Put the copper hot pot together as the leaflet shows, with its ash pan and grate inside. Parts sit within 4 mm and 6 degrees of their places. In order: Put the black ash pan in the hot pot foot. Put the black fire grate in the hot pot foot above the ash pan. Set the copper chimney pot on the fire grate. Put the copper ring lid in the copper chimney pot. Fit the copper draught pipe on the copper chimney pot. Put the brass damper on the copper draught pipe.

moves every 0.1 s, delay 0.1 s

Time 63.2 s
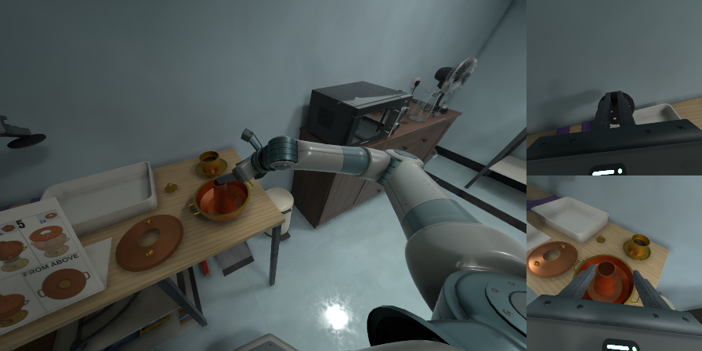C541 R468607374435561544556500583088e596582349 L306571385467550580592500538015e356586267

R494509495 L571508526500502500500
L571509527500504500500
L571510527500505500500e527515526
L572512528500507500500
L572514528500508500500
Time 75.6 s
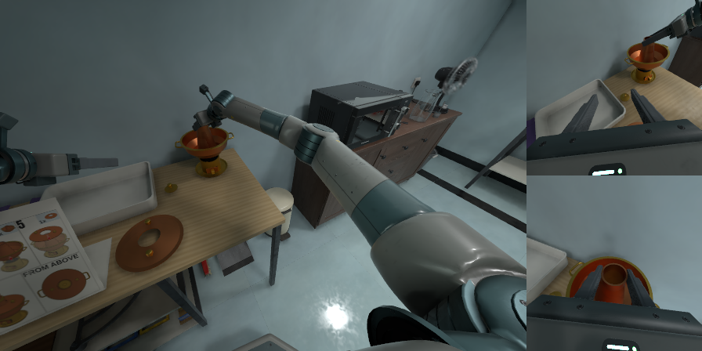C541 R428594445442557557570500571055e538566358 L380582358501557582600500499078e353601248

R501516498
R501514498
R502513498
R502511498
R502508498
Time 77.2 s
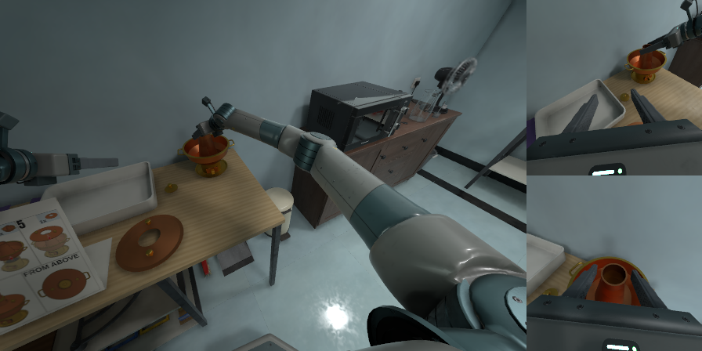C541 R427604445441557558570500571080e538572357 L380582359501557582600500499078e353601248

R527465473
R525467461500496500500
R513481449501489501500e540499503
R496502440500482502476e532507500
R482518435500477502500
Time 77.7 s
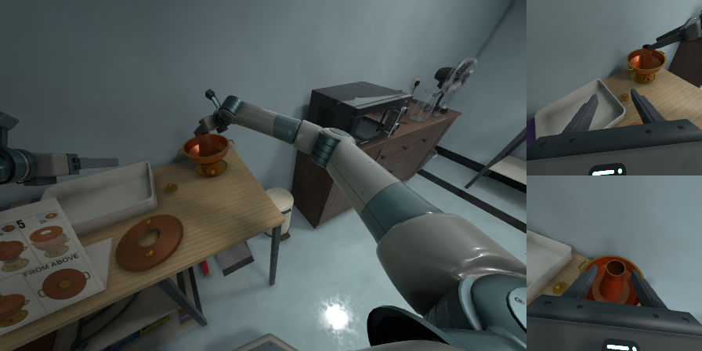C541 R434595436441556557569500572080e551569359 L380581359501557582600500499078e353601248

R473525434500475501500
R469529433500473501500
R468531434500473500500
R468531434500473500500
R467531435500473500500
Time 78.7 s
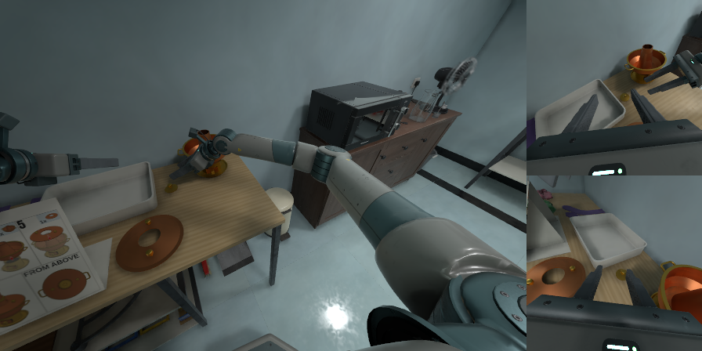C541 R412616385417556506507500600056e550583357 L380582359501557582600500499078e353601248

R473528443500473499500
R474528445500473500500
R476527449500473500500
R478527454500475500500
R482524462500479500500
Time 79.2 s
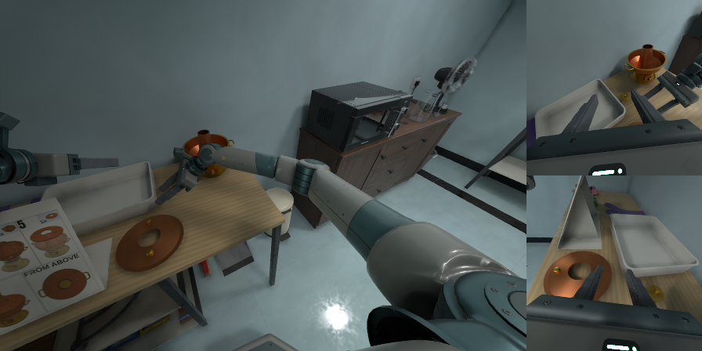C541 R401628364421557476471500596056e535592352 L380582359501557582600500499078e353601248

R486521472
R491515483500493500500
R496509491
hold
hold
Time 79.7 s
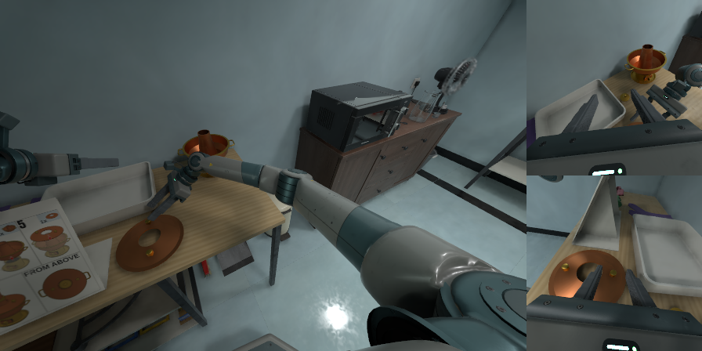C541 R396636353427557462453500588056e524596347 L380582359501557582600500499078e353601248

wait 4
R501499500
hold
hold
hold
R497505498500500500478
R492512495
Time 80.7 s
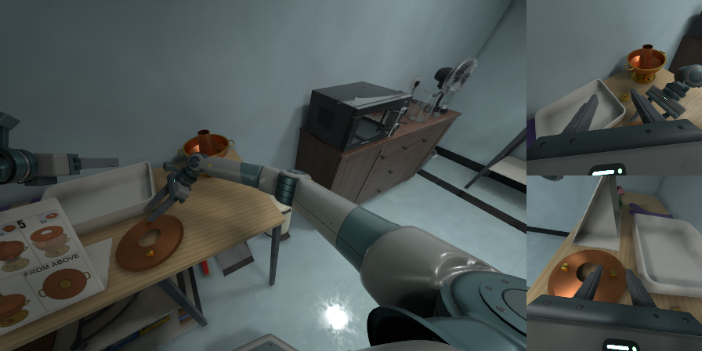C541 R395636353427557462453500588056e524596347 L380582359501557582600500499078e353601248

R488519492
R486522491
R488519492
R492514494
R496508496
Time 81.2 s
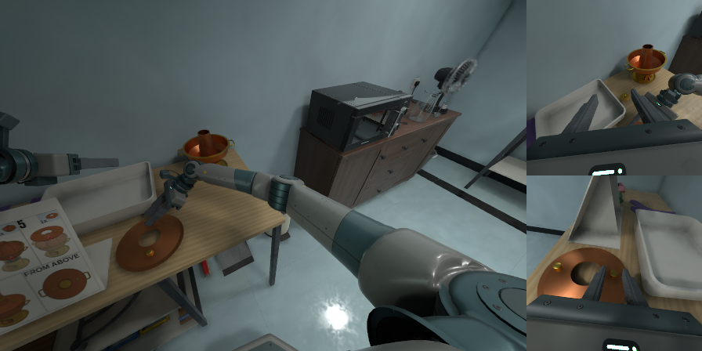C541 R391644351428557461453501588034e519599344 L380582359501557582600500499078e353601248

hold
hold
R501499499501500500466
hold
R501498499
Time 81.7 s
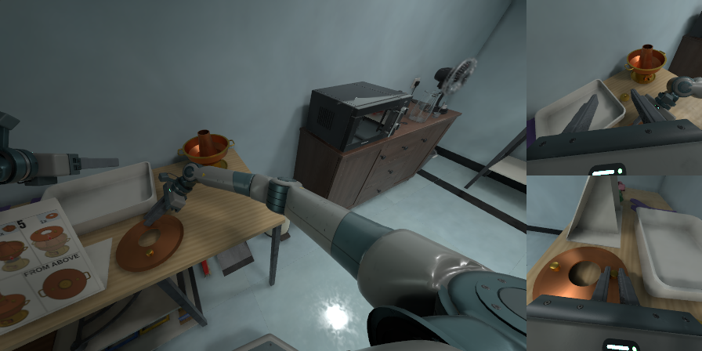C541 R390645350428557462453500588019e517600343 L380582359501557582600500499078e353601248

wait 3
R503490500500501500500 L495497491499499500500
R505481503500503500500 L487496481498497501500
R512466509499509500500 L474494465494492502500e487488481
R519453515499515500500 L463492452490487502500e483480477
R527443522498520500500 L454491444488483502500e480474473
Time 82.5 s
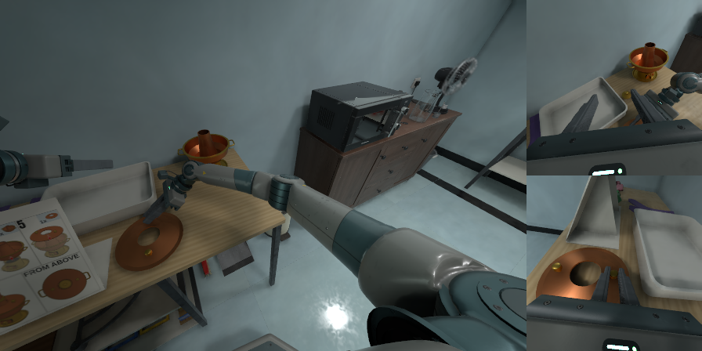C541 R391642351427558464456500590019e520598345 L377581354498559581600501502078e352600245

R532438529498523501500 L449492439487481502500e479469468
R535438535497525501500 L446493438487480502500e475461456
R535439539497526500500 L444495437487479502500e475453449
R536441543497526500500 L443496437488478501500e477450442
R536443546498526500500 L443497437489478501500
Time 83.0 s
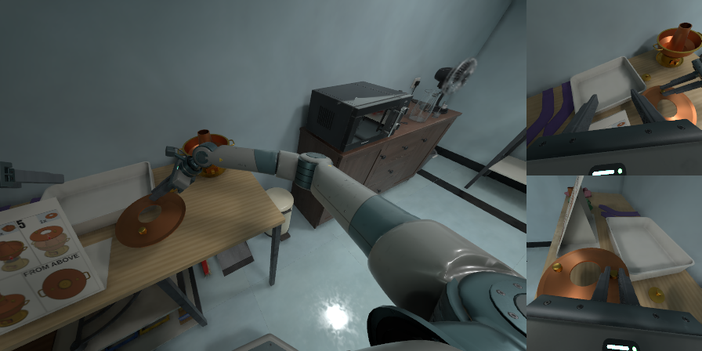C541 R402620363419558488486501599019e540584355 L357579332478570568597505526078e342587230

R536446550498526501500 L442499438491478500500
R535449553498526501500 L442500439492478500500
R535453556498526501500 L442502440493478500500
R534455558498526501500 L441504441494478501500
R533459559498526501500 L441505442495479501500
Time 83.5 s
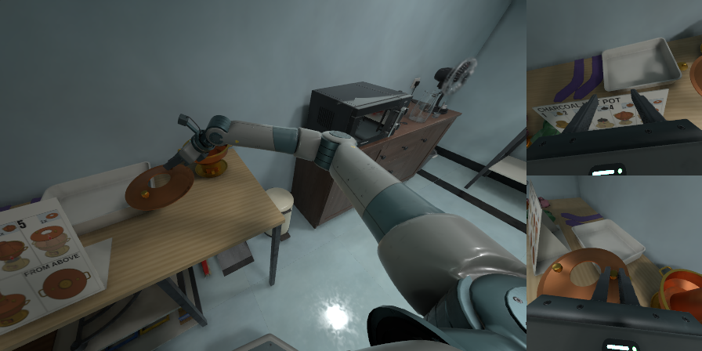C541 R414601381419558513518503598019e553570360 L336579311462577551587509549078e338572208

R533463561498527501500 L442508442495479501500
R533467562499527501500 L442509443496480501500
R532471562499527501500 L442512444497480501500e516424445
R531476563499527501500 L441513445498481502500e519427454
R531481563499527501500 L442515446499481502500
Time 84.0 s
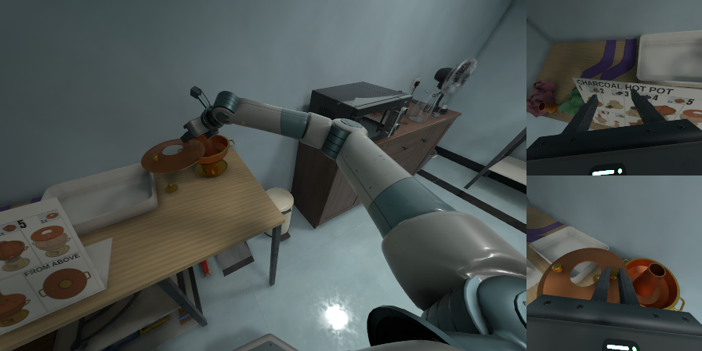C541 R427586407430558542554505584019e556563361 L310583287449580532567514573078e341550183

R529487563499527501500 L441517447500482502500
R528491561499527501500 L442520447501482502500
R528497560500527501500 L442521448501483503500
R528502557500526501500 L443523449502484503500
R525508551500524501500 L443525450502485504500
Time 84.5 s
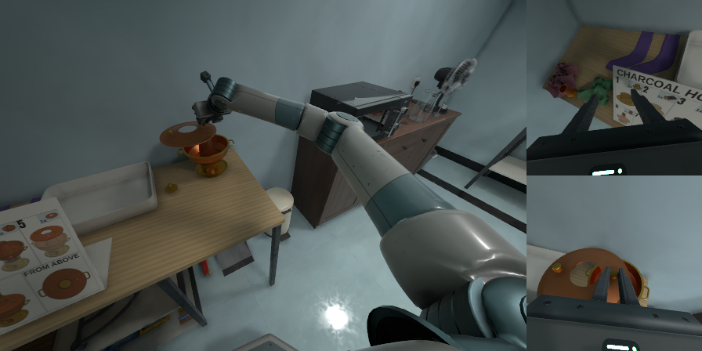C541 R437581430447558561578506562019e551559361 L289589269442579519549516586078e347532172

R522513543500521501500 L444527451503486504500
R516515531500515501500 L444528452503487505500
R511515520 L445529452504488505500
R507511510 L445530453504489506500
L446531453505490506500
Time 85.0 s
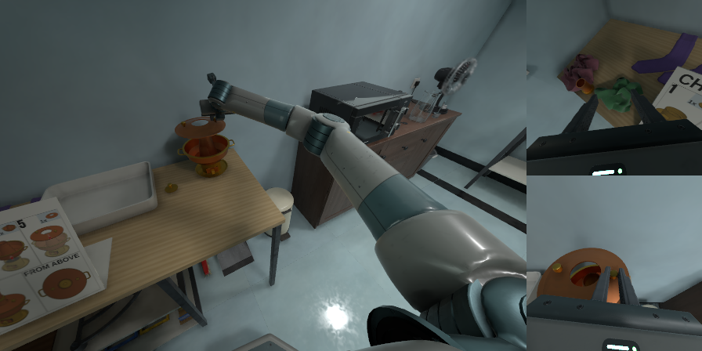C541 R445585448466558574593507537019e543560360 L267600250436576510531514594078e349530169

L447533454505491507500
L447534455506492507500
L447536456507494508500
L448536458508495508500
R501498499501501502500 L451536461508497508500
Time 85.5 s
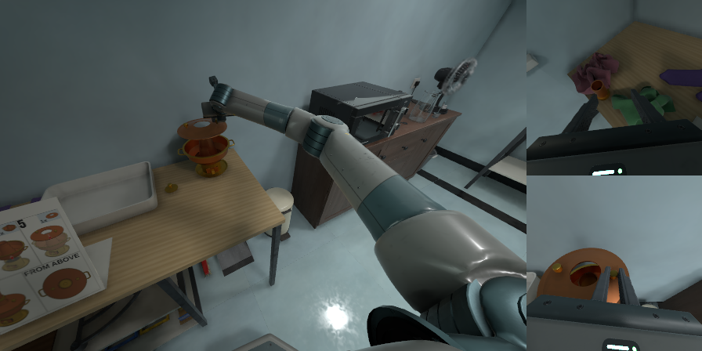C541 R446587450467558574593507536019e543561360 L243615230428569506516508598078e347535170

L456534465508498507500
L466529473505499506500
R502498499500500501500 L476522482
L487513491
hold
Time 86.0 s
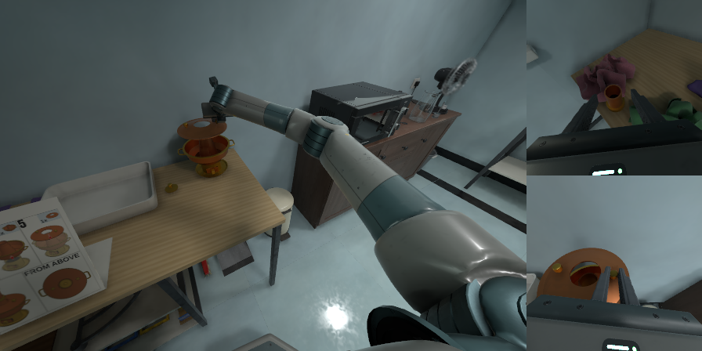C541 R446588450467557575593507535019e544561360 L226628217422562510513501599078e345545174

hold
hold
hold
hold
hold
R500505499501499501500
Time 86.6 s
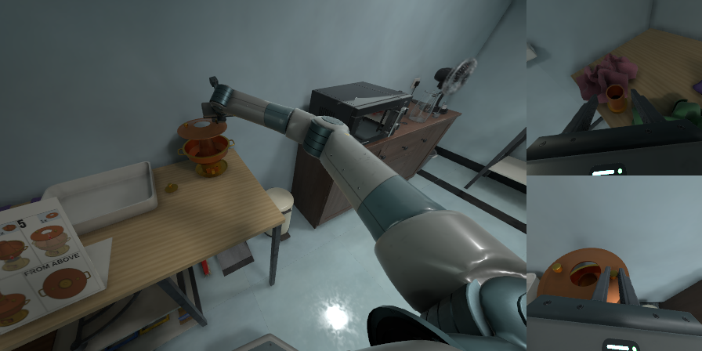C541 R446588450467557575593507535019e544561360 L224630216422562510513501599078e344547175

R500514498501498501500e501506500 L502498500501500500500
R500528498e502514499
R501538498
R501541498500499500500
R501538499
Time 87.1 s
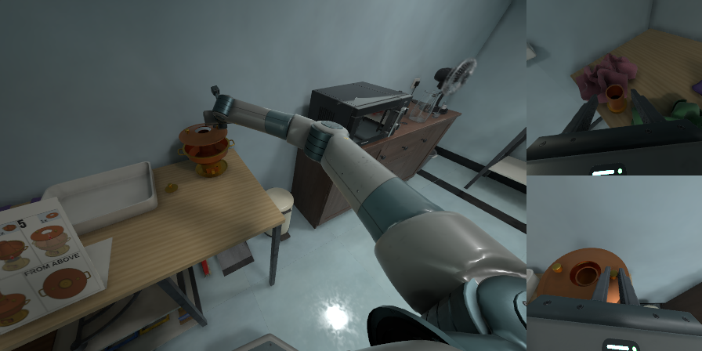C541 R446597450466557575593507537019e544564360 L224629217422562510513500599078e344547175

R501529499
R501523498
R502516498
R502513499
R502507499
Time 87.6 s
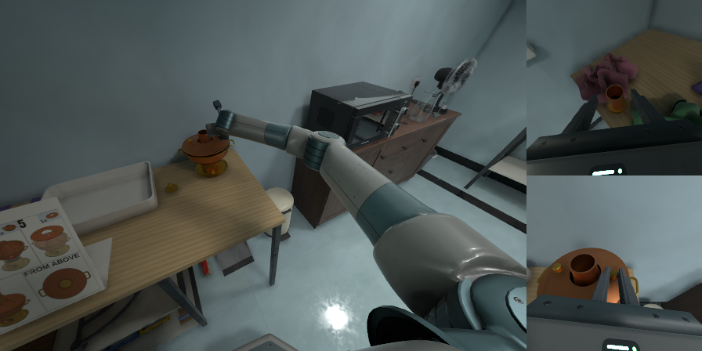C541 R446608450466557575593507537019e544571359 L224629217422562510513500599078e344547175

hold
R501500499
hold
hold
R501499499500500500513
hold
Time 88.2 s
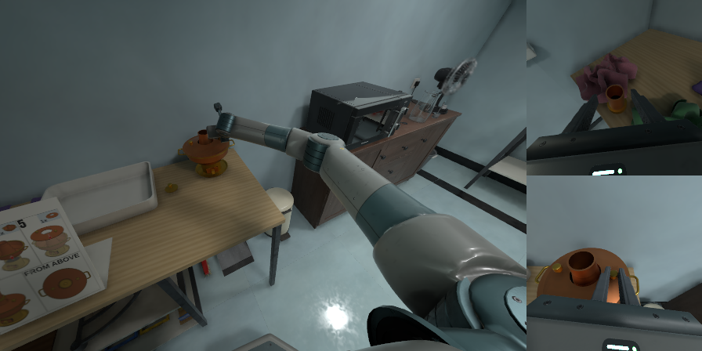C541 R446609450466557575593507537019e544573359 L224629217422562510513500599078e344547175

hold
hold
R502499499 L501500499500500500494
R503495496 L497505500
R505489492 L492511501
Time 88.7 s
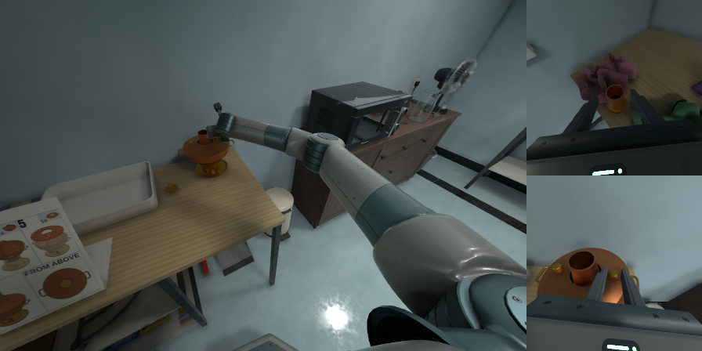C541 R446609450466557575593507537032e544573359 L224630217422562510513500599072e344547175

R506481487 L485519501
R507475484 L481524502
R507476485 L480526502
R506480488 L482524502
R505488492 L486517501
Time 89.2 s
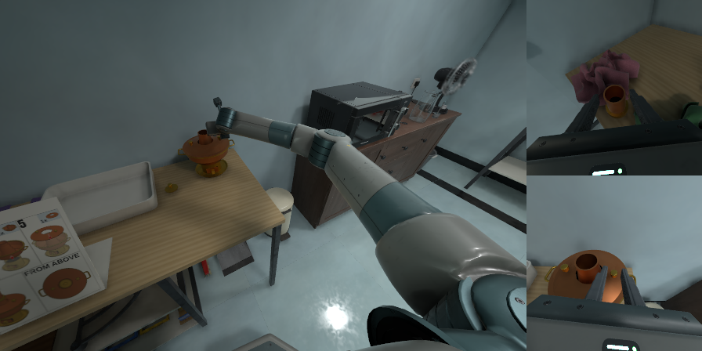C541 R448602445466557575593507537032e548570360 L217638217422562510513500599072e341556181

L491511501
L495506500
L499502500
hold
L502498500500500501460
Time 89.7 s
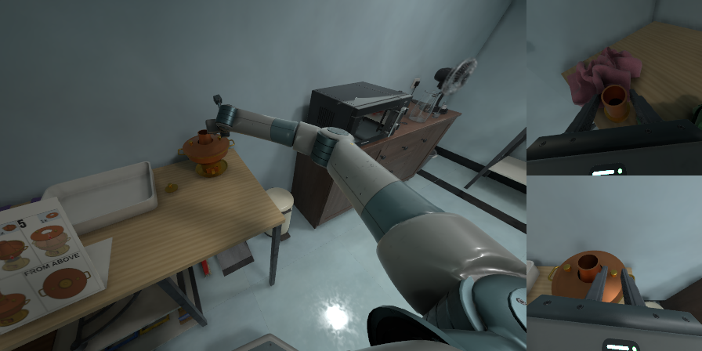C541 R448600444466557575593507537032e550569360 L214643218422562510513500599072e340564186

L502498500500500501460
L502498500500500501460
L502498499500500500460
L502498499500500500490
L502498499500500500490
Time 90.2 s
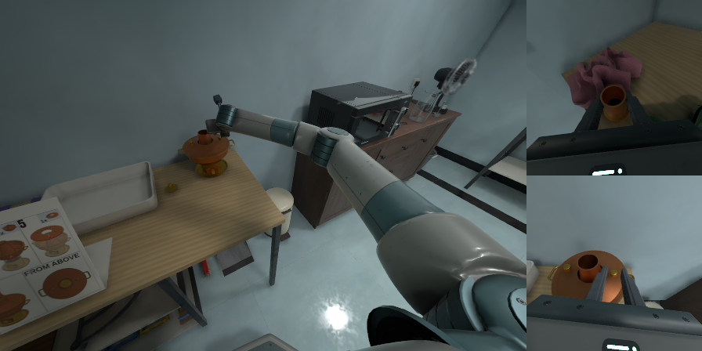C541 R448600444466557575593507537032e550569360 L214643218422562510513500599050e340565186

L502498500500500500490
hold
hold
hold
L502498499
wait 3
R498497491499499500528 L501490501
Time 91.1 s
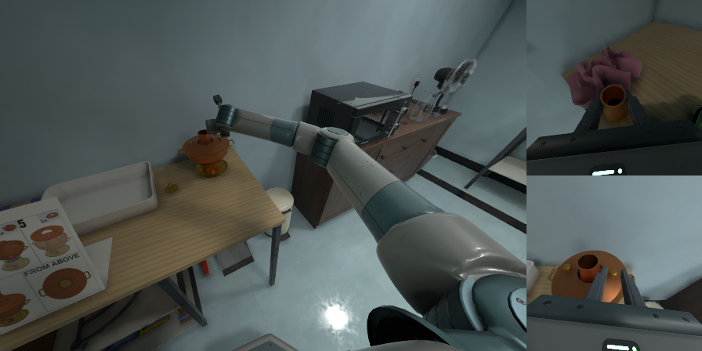C541 R448600444466557575593507537032e550569360 L214643218422562510513500599050e340565187

R493496481499497499500 L499481504500501501500
R484495464496492497500 L497464512500504501500
R476496450495487495500 L497452522500507500500
R467500441495482494500e492490501 L501443535500510500500
R461505437496479495500 L507442546501511500500
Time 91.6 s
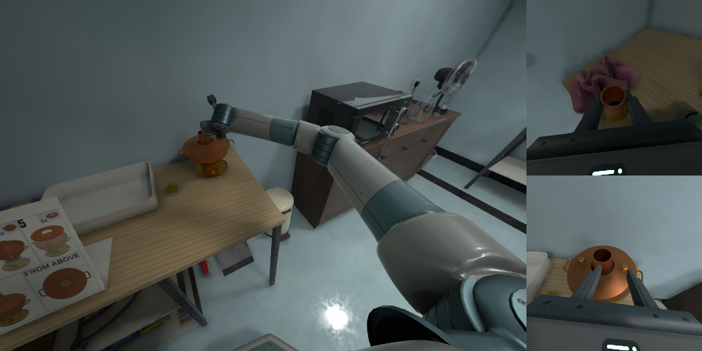C541 R444600435463560571590506543060e550568360 L213635221422561512516501599050e340562186

R456512438499478497500 L515445554501512501500
R453519441501478500500 L522449559501513501500
R451526446503478502500 L528454562500513500500
R450532452504479504500 L533458562500513500500
R450538460505480506500 L537462563500513500500
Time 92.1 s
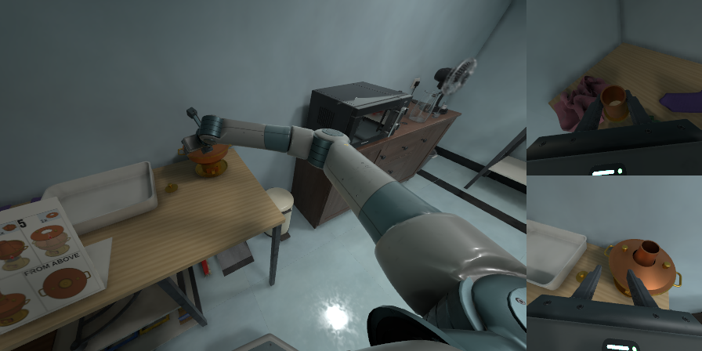C541 R427604412447562557575503566060e547570360 L217615241425562524531500595050e341555183

R449543466506482507500e479538489 L540466564501513500500
R451548475506485507500e474539487 L543469564501513500500
R453552481506488506500e470539484 L545472563501512500500
R459553490505491505500e467539482 L547474563501512500500
R464550496505494503500e466534481 L548476563501512500500
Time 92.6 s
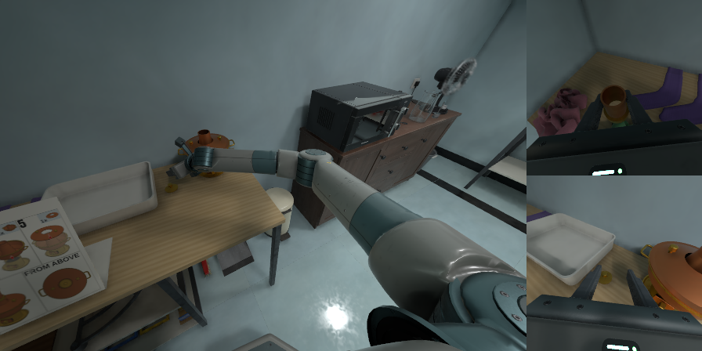C541 R405624399429553547556502583060e539584356 L234601269431562537548500588050e341553182

R474541501e471526483 L549478562500513500500
R483530502e476517487 L551479561500513500500
R492517502e485510492 L552480560500513500500
Re491504496 L553481560501512500500
L554482560501512500500
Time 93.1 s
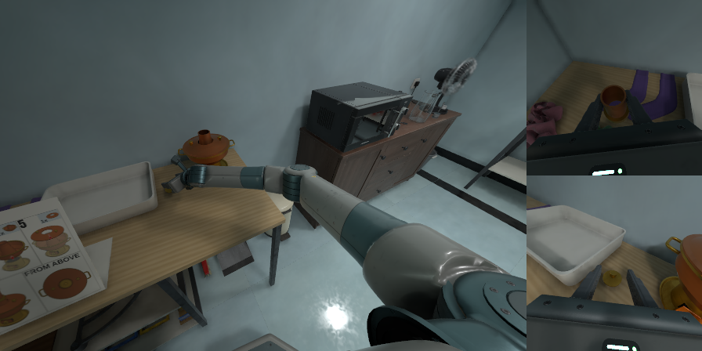C541 R396638399427550546553500585060e529594350 L251595290437562547560500580050e340556187

L555484560501512500500
L555485559500512500500
L555487558500512501500e495514535
L556487558500512501500
L558487558500512500500
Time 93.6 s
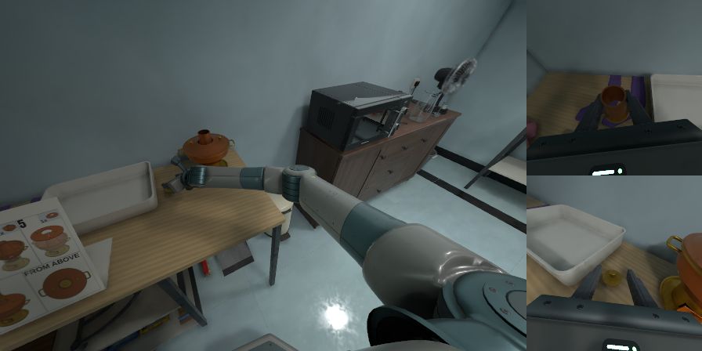C541 R396638399427550546553500585060e529594350 L273589316446562557573500568050e338562197

L559488558501512500500
L558489557501512500500
L559490557501512500500
L559490556500512500500
L560490555500512500500
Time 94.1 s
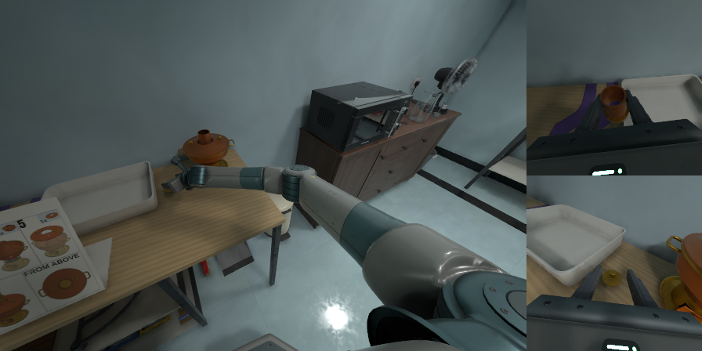C541 R396638399427550546553500585060e528594349 L293585337455562565582500557050e337567212

L561491555500512500500
L561492554500512500500
L561492554501512500500
L561493554501511500500e511504552
L562493553501511500500e513503552
